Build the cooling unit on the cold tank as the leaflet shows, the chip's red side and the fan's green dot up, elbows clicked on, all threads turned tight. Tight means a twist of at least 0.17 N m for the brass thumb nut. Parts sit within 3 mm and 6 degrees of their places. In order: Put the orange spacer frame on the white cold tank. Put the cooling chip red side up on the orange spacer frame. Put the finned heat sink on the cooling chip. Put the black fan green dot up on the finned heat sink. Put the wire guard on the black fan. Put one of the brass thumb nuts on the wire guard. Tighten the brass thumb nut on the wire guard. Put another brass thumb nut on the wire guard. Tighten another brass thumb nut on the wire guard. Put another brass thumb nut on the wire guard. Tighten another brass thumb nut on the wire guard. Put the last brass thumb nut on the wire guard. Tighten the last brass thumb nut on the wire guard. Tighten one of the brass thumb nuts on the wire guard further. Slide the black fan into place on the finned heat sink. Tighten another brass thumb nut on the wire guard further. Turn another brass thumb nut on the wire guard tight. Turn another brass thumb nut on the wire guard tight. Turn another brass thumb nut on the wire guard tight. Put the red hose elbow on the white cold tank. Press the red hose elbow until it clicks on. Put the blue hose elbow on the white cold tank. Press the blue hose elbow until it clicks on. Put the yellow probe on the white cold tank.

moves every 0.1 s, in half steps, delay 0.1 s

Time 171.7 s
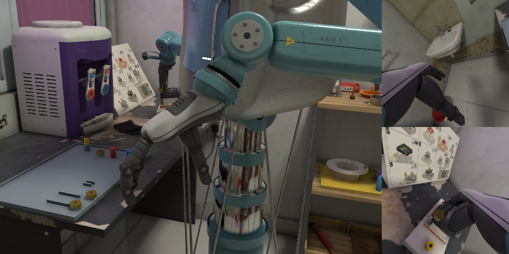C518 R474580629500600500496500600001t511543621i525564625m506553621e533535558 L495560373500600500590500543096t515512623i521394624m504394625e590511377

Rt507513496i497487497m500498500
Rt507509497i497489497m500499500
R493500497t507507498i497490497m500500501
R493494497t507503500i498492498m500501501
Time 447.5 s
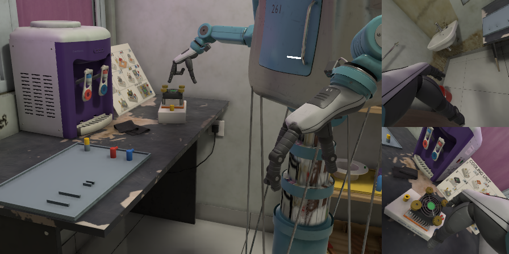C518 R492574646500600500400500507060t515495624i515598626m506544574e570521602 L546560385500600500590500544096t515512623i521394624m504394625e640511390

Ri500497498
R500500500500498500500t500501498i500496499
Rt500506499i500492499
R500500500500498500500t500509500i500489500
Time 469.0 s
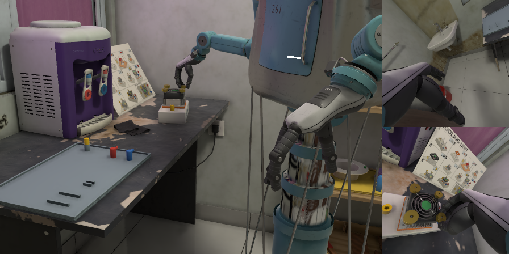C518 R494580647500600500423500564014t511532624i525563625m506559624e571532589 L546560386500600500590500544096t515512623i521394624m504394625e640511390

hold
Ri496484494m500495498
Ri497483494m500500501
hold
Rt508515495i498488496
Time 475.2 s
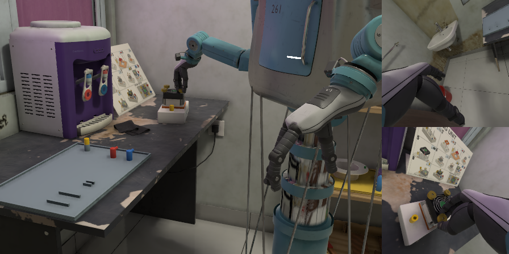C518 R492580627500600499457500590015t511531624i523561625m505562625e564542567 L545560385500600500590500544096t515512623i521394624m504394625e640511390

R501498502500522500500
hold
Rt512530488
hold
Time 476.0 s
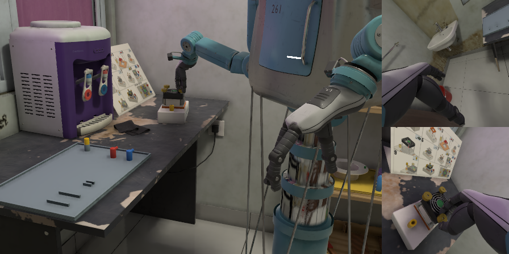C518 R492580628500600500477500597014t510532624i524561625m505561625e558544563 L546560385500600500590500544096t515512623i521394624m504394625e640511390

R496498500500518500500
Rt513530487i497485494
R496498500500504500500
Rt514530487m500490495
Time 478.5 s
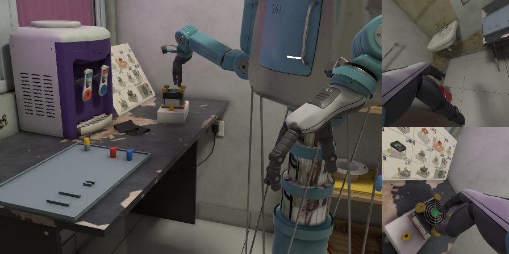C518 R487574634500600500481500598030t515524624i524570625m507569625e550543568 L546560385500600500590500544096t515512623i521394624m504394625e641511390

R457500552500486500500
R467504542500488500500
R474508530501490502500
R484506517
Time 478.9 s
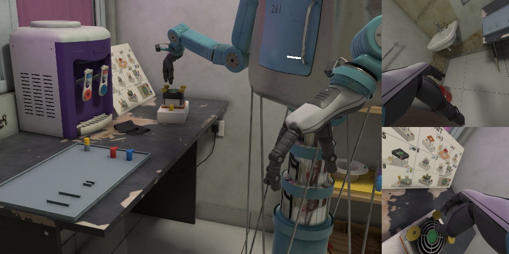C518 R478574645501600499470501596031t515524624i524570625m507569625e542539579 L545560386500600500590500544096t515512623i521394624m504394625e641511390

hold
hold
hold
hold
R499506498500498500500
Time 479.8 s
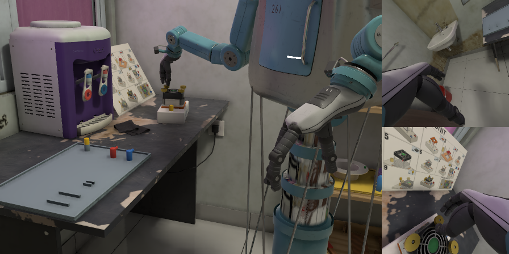C518 R475577647500600500467500595031t515524624i524570625m507569625e541539580 L546560385500600500590500544096t515512623i521394624m504394625e640511390

R500512500
R500508500
R500506500
R500504500
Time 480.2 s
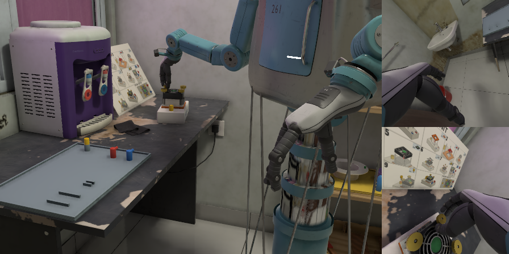C518 R475579647500600500467500595031t515524624i524570625m507569625e541539580 L545560385500600500590500544096t515512623i521394624m504394625e640511390

hold
hold
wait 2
Rt500505500i500495500m500496500
R500500500502500499500t500510500i500490500m500490500
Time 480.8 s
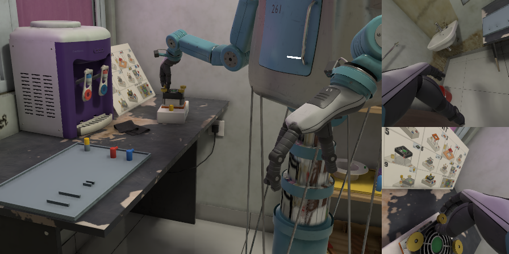C518 R475580647500600500467500595030t515524624i524570625m507569625e541539579 L546560385500600500590500544096t515512623i521394624m504394625e640511390

Rt501507499i499497500m500498500
Rt502516496i499494498m499494498
R500500500t503526490i498491496m499491495
R500500500500502500500t503527489i498488496m499488495
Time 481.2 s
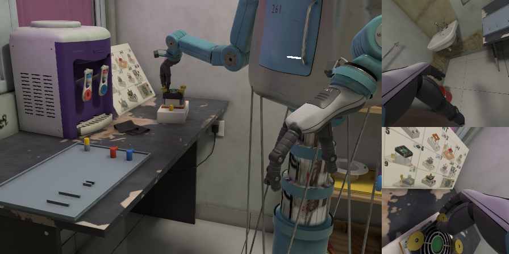C518 R475580647500600500467500595018t515530624i523564625m506564624e541539579 L546560385500600500590500544096t515512623i521394624m504394625e640511390

R499498503t503527489i498487496m499487495
R499498503500504500500
R499498503500514500500
R499498503500528500500t502527489
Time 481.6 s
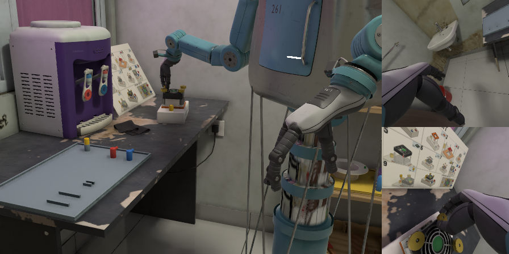C518 R475580646500600500470500595016t515532624i523563625m505562624e541539579 L546560385500600500590500544096t515512623i521394624m504394625e640511390

R498500504500536500500i498487495
R498500504500540500500
R499500503500540500500e464494494
R499500503502536499500
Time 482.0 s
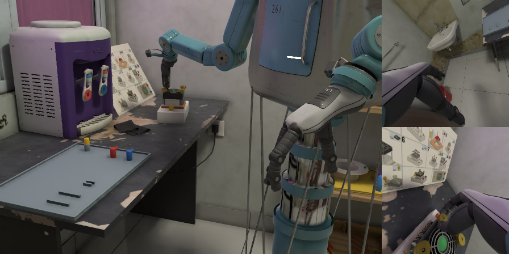C518 R475580647500600500496500600015t512532623i523562624m505563624e534539576 L546560385500600500590500544096t515512623i521394624m504394625e641511390

R501500502502524499500
Rt509527489i499489496
hold
hold
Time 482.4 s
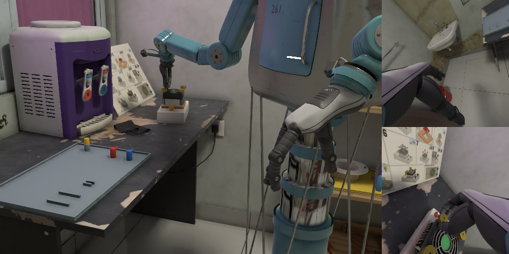C518 R475580647501600500510500600015t509532623i524561624m505563624e529538575 L545560385500600500590500544096t515512623i521394624m504394625e640511390

R501500502500512500500
R501500502500524500500t511527489i497490497m500487494
R501500502500530500500
R501500502500528500500
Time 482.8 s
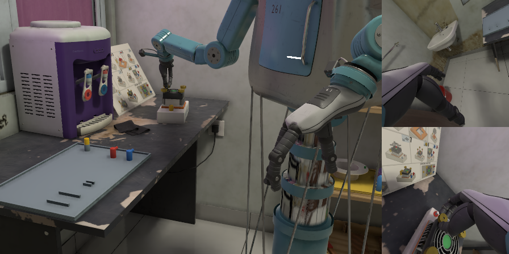C518 R475580647501600500520500598015t509532623i524561624m505563624e527537575 L545560385500600500590500544096t515512623i521394624m504394625e640511390

R499500503500518500500
Rt513527489i497488495
hold
hold
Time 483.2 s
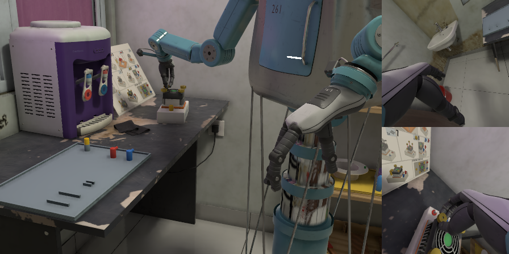C518 R476580647501600500531500595014t510532623i524562624m505561623e523536575 L546560385500600500590500544096t515512623i521394624m504394625e640511390

R500500500
Rt514527489i497486495m500490496
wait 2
R495500503t511523491i498487496m500492497
R492500503t505510498i499494499m500497499
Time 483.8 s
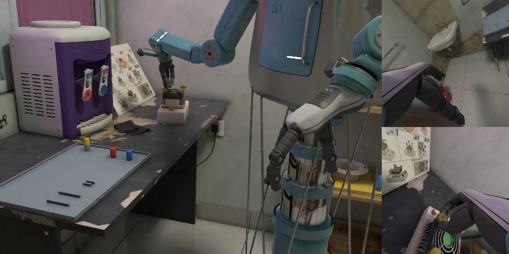C518 R476580646501600500531500595014t511533623i523563625m505560623e524536575 L546560385500600500590500544096t515512623i521394624m504394625e640511390

R492500503501498502500t499500500i501500500m500501500
Rt500499500i500501500m500501500
R496500500498494501500t501499500i500502500m500502500
R497500499498492501500t502499500i500503500m500502500
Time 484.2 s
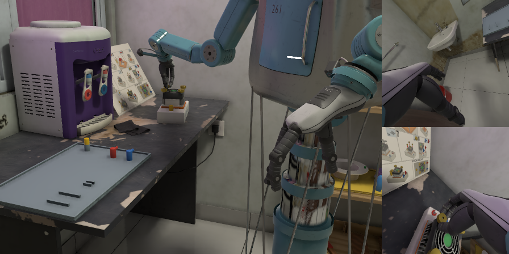C518 R475580647500600500530499595018t509530624i524564625m505562624e523536575 L546560385500600500590500544096t515512623i521394624m504394625e640511390

R498500501500490500500t502498500i500503500m500502500
R500500500500490500500i500501499m500501499
Rt502499499i500499499m500501499
Ri500498500
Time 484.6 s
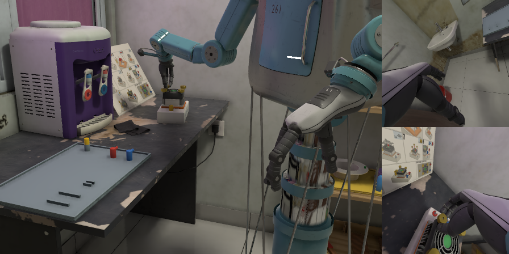C518 R475580647500600500524500597023t511528624i523567625m505565624e525537575 L546560385500600500590500544096t515512623i521394624m504394625e640511390

Rt500500499
Rt503498501i500502501m501503502
Rt503500501
R500500500500498500500t503499501i500503500
R501500502500496500500t501498500i500503500m500502500
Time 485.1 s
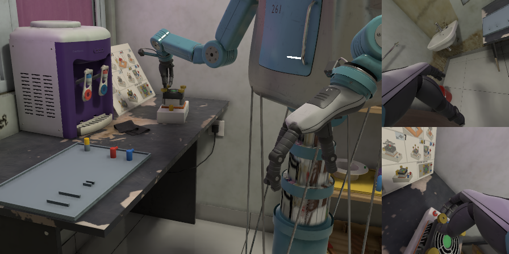C518 R475580647500600500523500597025t514527623i523567625m506567625e525537575 L546560385500600500590500544096t515512623i521394624m504394625e640511390

Rt501496501m500502500
Rm500502500
Ri500501500
hold
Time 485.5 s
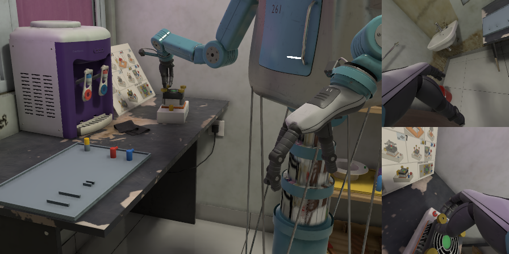C518 R475580647500600500521500598031t515523624i523570625m506570625e526537575 L546560385500600500590500544096t515512623i521394624m504394625e640511390

hold
Rt500506500i500495500m500495500
Ri500490500m500490500
Rt500506500m500493500
R499500498t500505500i500496500m500495500
Rt500506499m500498499
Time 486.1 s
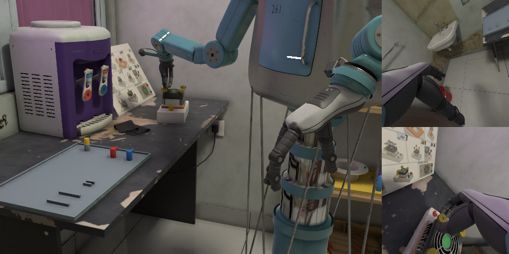C518 R475580647500600500522500598020t515528625i524563625m506563626e526537575 L546560385500600500590500544096t515512623i521394624m504394625e640511390

R499502498500502500500t501517495i499494498m500492497
Rt502527489i498487495m499487493
R500500500500502500500t503529488i498485495m499485493
R500500500500512500500t503529488i498484494m499484493
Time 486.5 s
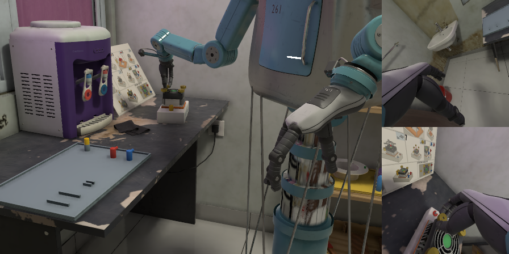C518 R475580647500600500523500597016t516531624i524562625m506563625e526537575 L546560385500600500590500544096t515512623i521394624m504394625e640511390

R501500502500522500500
R499500503500528500500
R498500501500532500500
R500500500500532500500
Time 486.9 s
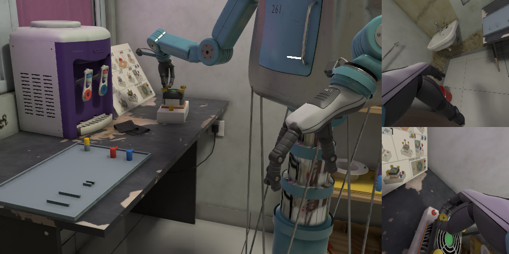C518 R475580647500600500538500592015t514531624i525561625m505562625e522535575 L546560385500600500590500544096t515512623i521394624m504394625e640511390

R500500500500532500500
R499500503500532500500
R501500502500530500500
R500500500500520500500t510528489i496488496
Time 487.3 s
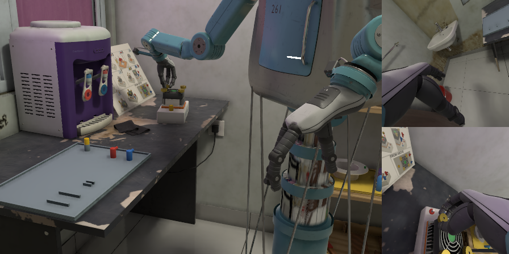C518 R475580647500600500559500581014t510532624i525559624m505562625e515532576 L545560385500600500590500544096t515512623i521394624m504394625e641511390

hold
Rt512526490i496489496
Rm501485493
Rt509519494i498491497m500489496
Rt503507499i500497499m500496499
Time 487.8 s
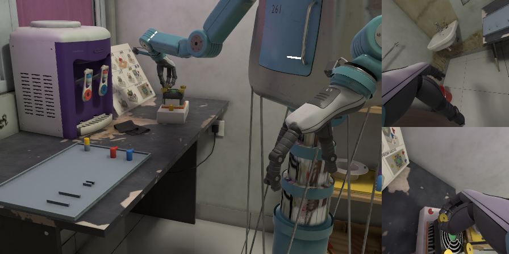C518 R475580647500600500563500578015t510531624i524560625m505562625e513530577 L546560386500600500590500544096t515512623i521394624m504394625e640511390

R500500500t499500500i501500500m499500500
Rt500499500i500501500m499501500
Rt501499500i500502500m499502500
Rt501498500i499503500m499502500
Rt502495500i500506500m500505500
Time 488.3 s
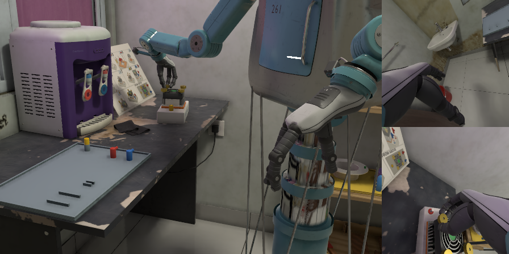C518 R475580647500600500563500577020t509529624i525562625m505565626e512530577 L546560385500600500590500544096t515512623i521394624m504394625e640511390

Rt504494500i499508500m501506500
Rt504496500m502504499
Rt504498500i500503500
hold
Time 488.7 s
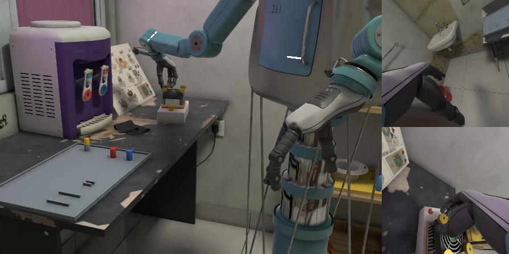C518 R475580647500600500563500577031t513524624i524570625m506570625e512530577 L546560385500600500590500544096t515512623i521394624m504394625e640511390

hold
Rt501500500
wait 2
R500490500t500499500i500501500m500501500
R501480497500498500500
R500474493500492500500
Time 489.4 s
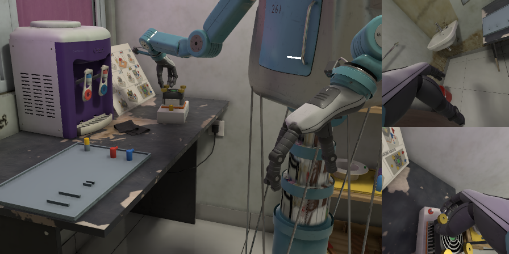C518 R475579647500600500563500577032t515523624i524570625m506570625e512530577 L546560386500600500590500544096t515512623i521394624m504394625e640511390

R498474485500484500500
R498480473500476500500
R497490464500470500500
R499496461499468498500
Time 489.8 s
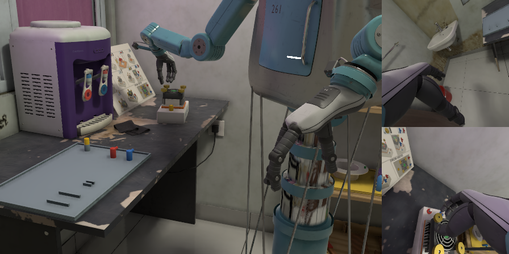C518 R475574644500600500555500584033t515523624i524571625m506571625e516533574 L546560386500600500590500544096t515512623i521394624m504394625e640511390

R496498460500466500500
R496500460500466500500
R496502460500468500500
R497506464500470500500
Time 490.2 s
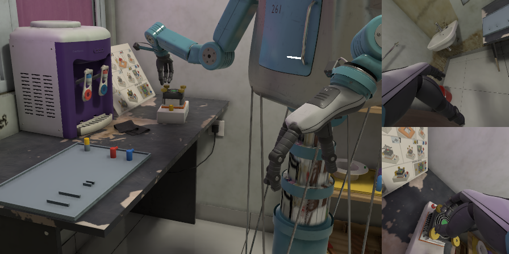C518 R474573635500600500532500595033t515523624i524571625m506571625e523539567 L546560386500600500590500544096t515512623i521394624m504394625e640511390

R498510471500474500500
R499508484500484500500
R500502496
hold
